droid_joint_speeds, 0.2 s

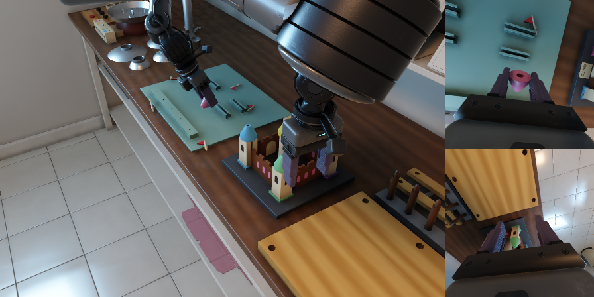R joints 73 62 -107 126 -66 -24 45, 301 -268 235, 0 4 -100, -97 -24 -1, 63. L joints 27 62 -120 115 39 -52 -85, 185 294 81, 41 4 -91, 36 -92 12, 43. Torso joints 705. Base. Camera 67 -816 748, 11 78 -61, 98 -17 -4

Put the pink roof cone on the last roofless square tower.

[-0.01, -0.62, 0.17, 0.11, -0.08, 0.05, -0.15, 0.33, 0.24, 0.70, 0.32, 0.41, -1.11, 0.91, 1.48, 0.63, 0.000, 0.000, 0.000, 0.00]
